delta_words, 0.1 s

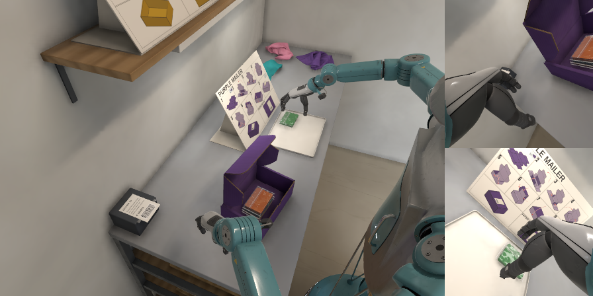R 306 783 1072, -1 100 0, -91 -1 41, 84, tips 15 -3 125, 21 96 125, 4 96 125. L -34 735 416, -3 100 3, 64 4 -77, 70, tips 15 -5 124, 21 -89 125, 4 -89 125. Base. Camera 1667, -1 68 73, 100 2 0

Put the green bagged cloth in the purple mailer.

R right 2 down 18 away 48 tipaway 1 close 1t500500500i500500500m500500500 L right 0 close 1t500500500i500501500m500500500 B500500500
